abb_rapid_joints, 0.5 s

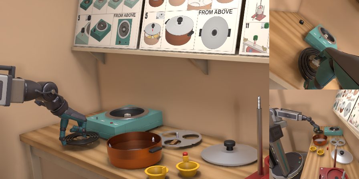R joints 66 75 32 -4 -41 6, 303 -543 33, -1 4 -100, 34 -94 -4, 45, tips 15 2 122, 16 92 122, 7 33 78, -9 29 71, -16 30 61. Torso joints 706. Base. Camera -1129 -259 520, 91 -34 -22, -36 -93 -8
MoveAbsJ [65.6,75.5,31.9,-3.8,-40.9,6.5], vmax, fine, tool0;
g_MoveTo 44.8;
Set_thumb [14.8,2.5,122.2];
Set_index [15.7,91.9,121.8];
Set_middle [6.9,32.5,77.9];
Set_ring [-8.5,29.4,70.8];
Set_little [-16.4,30.1,60.7];
Set_torso [705.9];
Set_base [0.0,0.0,0.0];

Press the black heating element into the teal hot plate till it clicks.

MoveAbsJ [65.5,81.6,21.2,-3.4,-47.3,5.9], vmax, fine, tool0;
g_MoveTo 29.8;
Set_thumb [15.4,26.1,120.4];
Set_index [17.1,68.1,123.0];
Set_middle [7.1,31.5,71.2];
Set_ring [-8.4,28.5,63.8];
Set_little [-16.7,31.2,57.3];
Set_base [0.1,0.0,0.0];
